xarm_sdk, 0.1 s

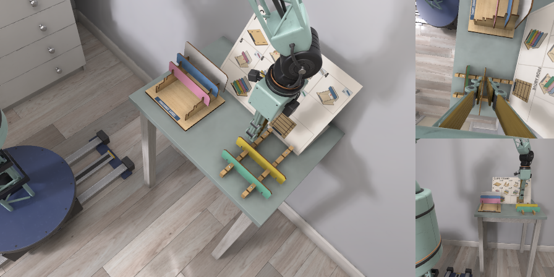R 632 -646 127, -1 3 -100, 100 0 -1, 14. Base. Camera 86 -821 947, 44 26 -86, 69 -71 14
arm.set_servo_cartesian([632.3, -645.8, 126.7, -179.7, -1.5, 89.9])
arm.set_gripper_position(68)
base.move(0.0, 0.0, 0.0)

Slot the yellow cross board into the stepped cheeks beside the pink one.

arm.set_servo_cartesian([631.8, -694.0, 107.7, -180.1, -0.2, 89.9])
